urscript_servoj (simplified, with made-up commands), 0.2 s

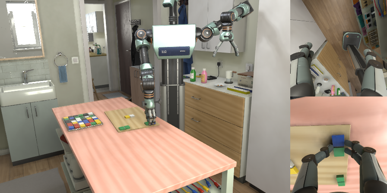R joints 26 -7 72 -6 -98 -22, 555 -181 27, -1 0 -100, 91 42 -1, 27, tips 0 -22 146, 12 22 147, -12 22 147. L joints 13 121 139 -60 77 -48, 314 327 392, 0 0 -100, 0 -100 0, 126, tips 0 75 145, 12 -74 147, -12 -74 147. Torso joints 820. Base. Camera 1963 -128 564, -96 -5 -26, -4 100 -4
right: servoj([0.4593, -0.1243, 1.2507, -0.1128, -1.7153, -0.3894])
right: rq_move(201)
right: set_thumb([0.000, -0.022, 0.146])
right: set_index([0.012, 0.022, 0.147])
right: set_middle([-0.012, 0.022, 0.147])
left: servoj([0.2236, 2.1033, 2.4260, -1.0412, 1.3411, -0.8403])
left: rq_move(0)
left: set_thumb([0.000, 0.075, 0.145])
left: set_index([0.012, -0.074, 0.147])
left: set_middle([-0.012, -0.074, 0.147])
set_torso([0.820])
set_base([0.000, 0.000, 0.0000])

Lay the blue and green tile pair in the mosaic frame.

right: servoj([0.4597, -0.1256, 1.2547, -0.1140, -1.7202, -0.3895])
right: rq_move(231)
right: set_thumb([0.000, -0.016, 0.143])
right: set_index([0.012, 0.018, 0.145])
right: set_middle([-0.012, 0.018, 0.145])
set_base([0.000, 0.000, 0.0002])
